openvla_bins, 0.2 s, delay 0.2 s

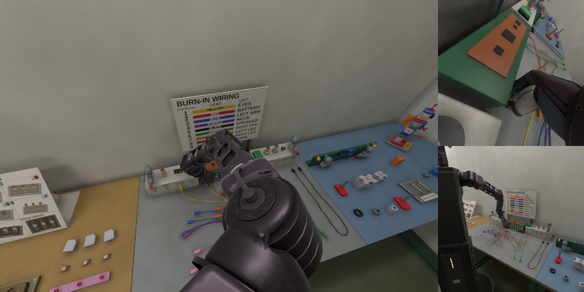R -66 187 852, -17 67 72, 98 5 18, 4, tips 11 32 103, 19 48 106, 4 49 105, -8 36 47, -18 35 43. Base. Head -60 46. Camera 795, 0 -69 -72

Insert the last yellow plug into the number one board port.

129 131 126 128 128 128 0 128 128 128 128 128 128 128 128 128 128 128 128 128 128 128 128 128 128 128 128
